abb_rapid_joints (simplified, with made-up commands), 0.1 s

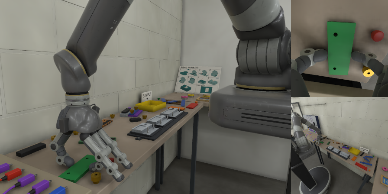R joints -76 49 -45 111 38 51 151, 442 329 805, -1 0 -100, -96 -29 1, 49, tips 0 -37 159, 30 124 158, 0 35 161, -30 125 157. Torso joints 737. Base. Camera 27 648 1085, 54 -82 -17, -84 -55 1
MoveAbsJ [-76.5,49.4,-44.9,110.6,38.3,50.6,150.6], v10, fine, tool0;
g_MoveTo 48.9;
Set_thumb [0.0,-37.1,158.7];
Set_index [30.3,123.9,157.8];
Set_middle [0.0,35.1,161.2];
Set_ring [-30.3,125.0,156.7];
Set_torso [736.7];
Set_base [0.0,0.0,0.0];

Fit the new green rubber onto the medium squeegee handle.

MoveAbsJ [-76.4,49.6,-44.7,110.6,38.4,50.6,150.6], v30, fine, tool0;
g_MoveTo 40.4;
Set_thumb [0.0,-33.4,157.9];
Set_index [30.3,125.3,157.1];
Set_middle [0.0,30.8,160.6];
Set_ring [-30.3,125.1,157.0];
